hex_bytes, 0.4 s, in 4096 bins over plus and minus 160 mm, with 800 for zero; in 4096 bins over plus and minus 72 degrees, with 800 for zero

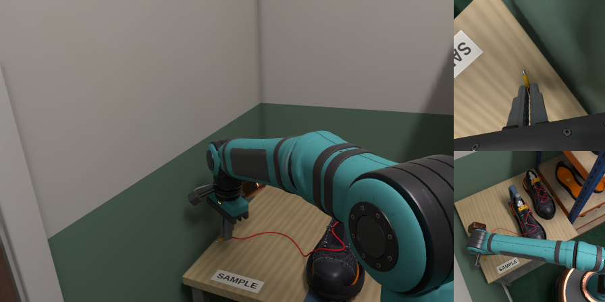R -38 567 874, -8 99 12, -59 -14 79, 5. Camera 615, -2 36 93, 100 7 0

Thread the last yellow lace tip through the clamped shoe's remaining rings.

7D47F44988087FD784FFE
